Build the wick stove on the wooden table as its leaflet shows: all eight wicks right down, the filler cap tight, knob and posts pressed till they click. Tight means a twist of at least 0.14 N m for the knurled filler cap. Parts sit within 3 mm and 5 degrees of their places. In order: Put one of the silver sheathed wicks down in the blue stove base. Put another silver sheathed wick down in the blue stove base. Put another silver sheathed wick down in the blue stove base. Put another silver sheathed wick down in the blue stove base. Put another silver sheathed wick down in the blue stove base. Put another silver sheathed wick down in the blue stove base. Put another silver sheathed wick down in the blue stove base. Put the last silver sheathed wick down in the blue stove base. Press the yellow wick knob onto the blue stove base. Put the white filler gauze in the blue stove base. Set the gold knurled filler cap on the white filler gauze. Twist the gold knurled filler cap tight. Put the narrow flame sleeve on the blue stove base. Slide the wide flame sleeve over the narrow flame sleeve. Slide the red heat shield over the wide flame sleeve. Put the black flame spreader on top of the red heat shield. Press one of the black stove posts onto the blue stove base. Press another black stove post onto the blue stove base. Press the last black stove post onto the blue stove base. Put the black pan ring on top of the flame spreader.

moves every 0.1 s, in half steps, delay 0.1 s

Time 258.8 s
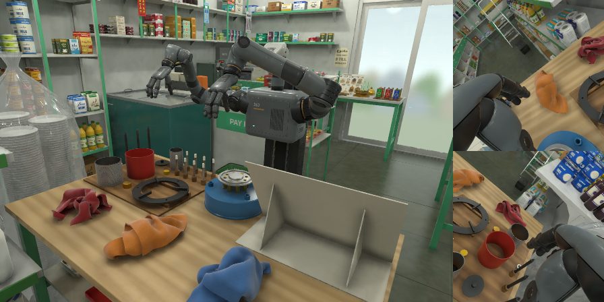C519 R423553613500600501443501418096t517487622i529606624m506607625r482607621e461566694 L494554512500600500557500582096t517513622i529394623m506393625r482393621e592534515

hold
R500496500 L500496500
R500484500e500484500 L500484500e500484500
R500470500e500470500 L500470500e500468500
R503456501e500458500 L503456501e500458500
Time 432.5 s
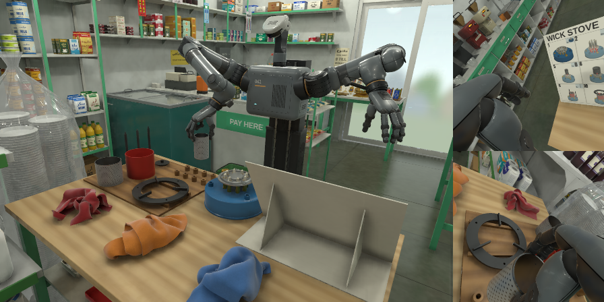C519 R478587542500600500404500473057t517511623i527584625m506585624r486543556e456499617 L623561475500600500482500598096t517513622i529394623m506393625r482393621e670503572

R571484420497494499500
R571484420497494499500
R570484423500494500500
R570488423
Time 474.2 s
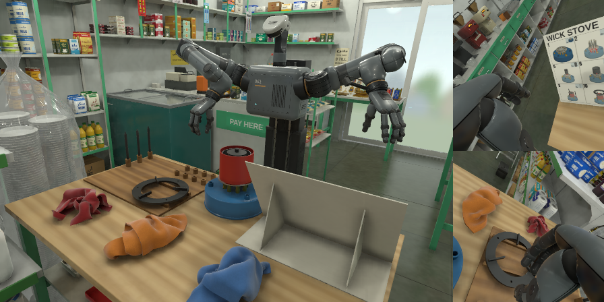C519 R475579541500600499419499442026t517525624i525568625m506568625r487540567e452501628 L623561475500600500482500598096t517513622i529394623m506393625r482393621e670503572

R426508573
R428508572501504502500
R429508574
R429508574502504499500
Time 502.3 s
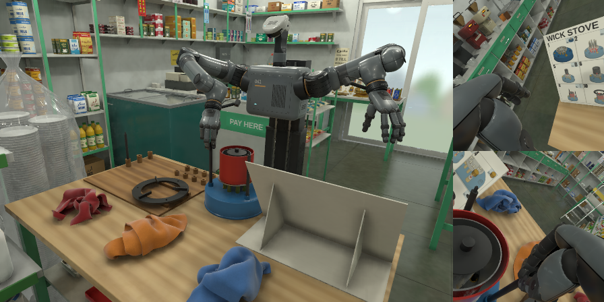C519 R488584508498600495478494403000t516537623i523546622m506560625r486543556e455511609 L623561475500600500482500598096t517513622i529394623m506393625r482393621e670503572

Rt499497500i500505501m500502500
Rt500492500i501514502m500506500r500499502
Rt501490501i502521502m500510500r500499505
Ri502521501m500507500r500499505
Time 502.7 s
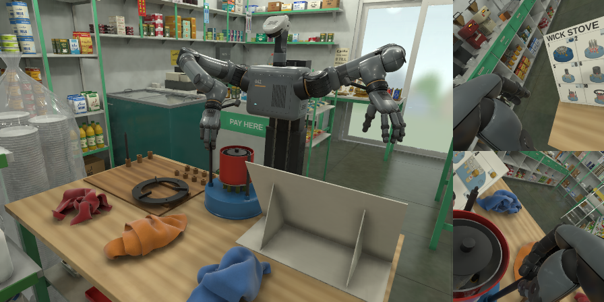C519 R488584507498600495479494402012t515531622i524556623m506564625r486542557e455511609 L623561475500600500482500598096t517513622i529394623m506393625r482393621e670503572

Ri501510501m500502500r500499505
Rt501499501i500501501r500499505
Rr500499505
R500496500
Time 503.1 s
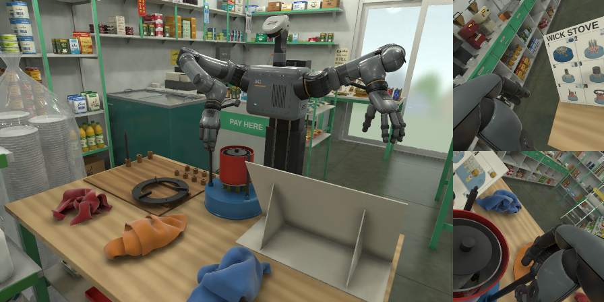C519 R488584507498600495479494403027t516525623i526570625m506568625r487541564e455511609 L623561475500600500482500598096t517513622i529394623m506393625r482393621e670503572

R501480502502500499500
R499464503
R494456505
R485456511
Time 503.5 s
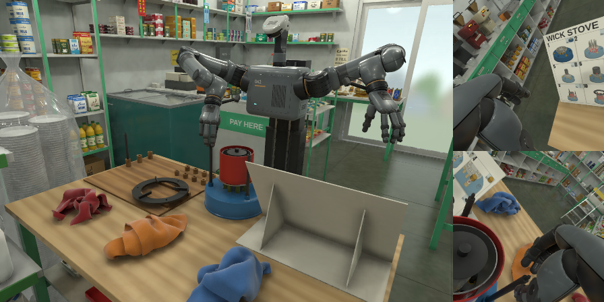C519 R488579508498600495478495402026t517526624i525568625m506568625r487541567e455510610 L623561475500600500482500598096t517513622i529394623m506393625r482393621e670503572

R467464524500506500500
R448476540502512499500
R429486551502514499500
R419494558502516499500
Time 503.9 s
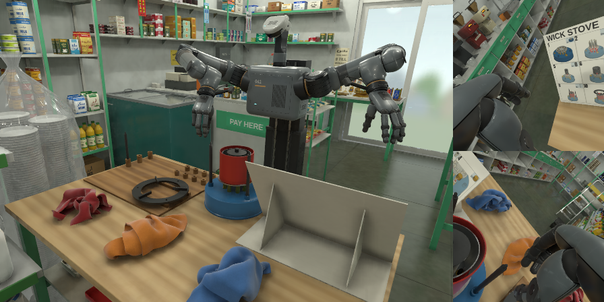C519 R479572514498600496473495404026t517526624i525568625m506568625r487541567e452507618 L623561475500600500482500598096t517513622i529394623m506393625r482393621e670503572

R415502563502516499500
R415506563502516499500e488498572
R416508562502518499500
R416510562502518499500
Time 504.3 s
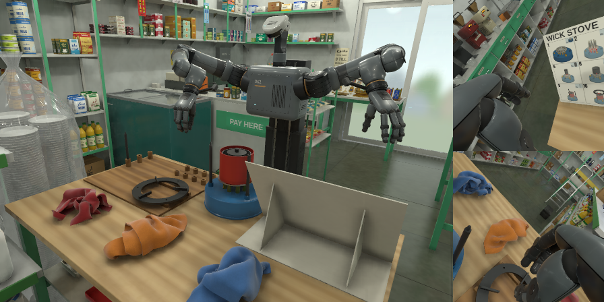C519 R460572528498600497461496408026t517526624i525568625m506568625r487541567e448507634 L623561475500600500482500598096t517513622i529394623m506393625r482393621e670503572

R416512562503516501500
R416514562503516501500
R416514562502518499500
R416516562502518499500
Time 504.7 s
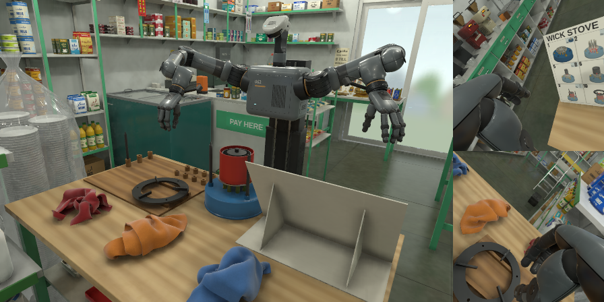C519 R442575542498600498449497414026t517526624i525568625m506568625r487541567e447509649 L623561475500600500482500598096t517513622i529394623m506393625r482393621e670503572

R416516562502516499500
R418516561502516499500
R416516562502518499500e509502538
R415516563502518499500e509500533
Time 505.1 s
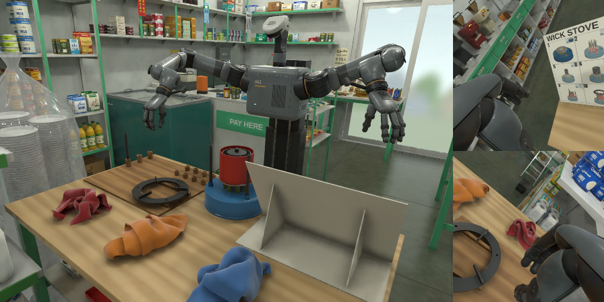C519 R424579556499600499438499421026t517526624i525568625m506568625r487541567e448511660 L623561475500600500482500598096t517513622i529394623m506393625r482393621e670503572

R416516562502516499500
R418518561502518499500
R416516562500518500500
R416516562500516500500
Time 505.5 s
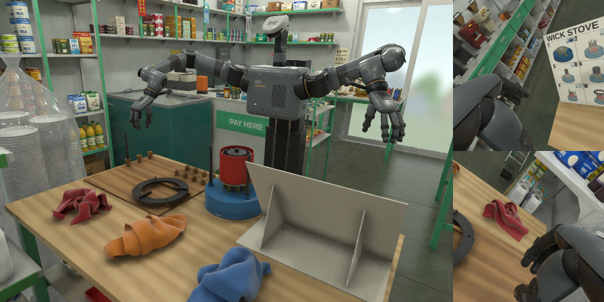C519 R405582569500600500428500430026t517526624i525568625m506568625r487541567e450512667 L623561475500600500482500598096t517513622i529394623m506393625r482393621e670503572

R418516561502516499500
R421516557502516499500
R431514550501514502500
R445512539501512502500
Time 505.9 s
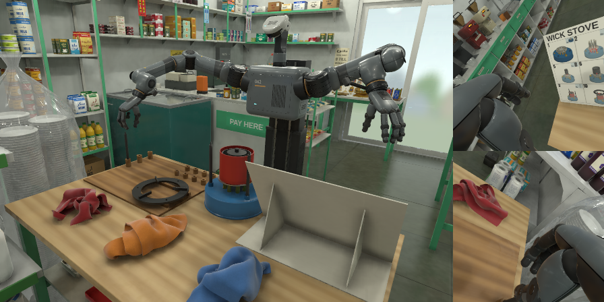C519 R387586583501600501421501439026t517526624i525568625m506568625r487541567e450514670 L623561475500600500482500598096t517513622i529394623m506393625r482393621e670503572

R461508530500510500500
R474504519
R487502510
hold
